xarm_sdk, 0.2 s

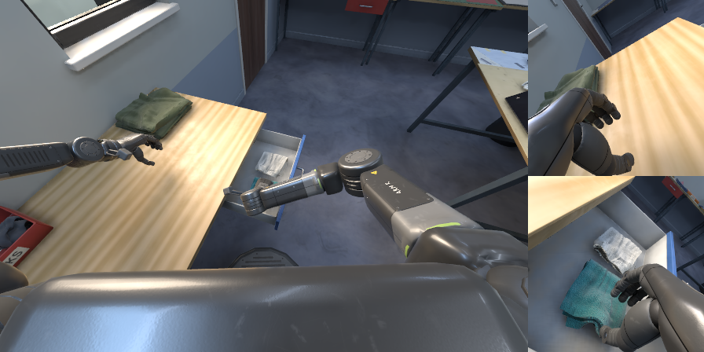R 390 2 735, 4 -1 -100, 95 -32 4, 44, tips 15 17 124, 21 76 125, 4 77 125, -13 77 122, -27 79 109. L 496 407 888, 14 -16 -98, -96 20 -17, 52, tips 15 -13 124, 21 -80 125, 4 -80 125, -13 -80 121, -27 -83 109. Base. Head -1 58. Camera 65 1 1425, 52 -2 -85, -3 -100 0
right.set_servo_cartesian([389.7, 2.0, 734.5, 177.4, -0.1, 71.1])
right.set_gripper_position(390)
right.move_thumb(14.8, 17.5, 124.4)
right.move_index(21.0, 76.5, 125.4)
right.move_middle(3.9, 76.6, 125.5)
right.move_ring(-12.6, 77.1, 121.5)
right.move_little(-27.5, 79.1, 109.2)
left.set_servo_cartesian([495.9, 407.4, 887.9, -170.0, -7.1, -103.1])
left.set_gripper_position(460)
left.move_thumb(15.5, -12.9, 124.0)
left.move_index(21.1, -79.6, 125.0)
left.move_middle(4.1, -80.0, 125.1)
left.move_ring(-12.6, -80.5, 121.2)
left.move_little(-27.4, -82.6, 109.3)
base.move(0.0, 0.0, 0.0)
head.move(-1.5, 58.1)

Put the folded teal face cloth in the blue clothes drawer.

right.set_servo_cartesian([389.0, -0.3, 754.6, 175.4, -0.1, 73.1])
right.set_gripper_position(418)
right.move_thumb(14.8, 15.9, 124.4)
right.move_index(21.0, 78.1, 125.4)
right.move_middle(3.9, 78.2, 125.5)
right.move_ring(-12.6, 78.7, 121.5)
right.move_little(-27.5, 80.6, 109.2)
left.set_servo_cartesian([496.0, 407.2, 887.9, -170.0, -7.1, -103.1])
left.set_gripper_position(463)
left.move_thumb(15.2, -12.7, 124.0)
left.move_index(21.0, -79.8, 125.0)
left.move_middle(4.2, -80.0, 125.1)
left.move_ring(-12.6, -80.7, 121.2)
left.move_little(-27.4, -82.8, 109.3)
base.move(0.1, 0.0, 0.0)
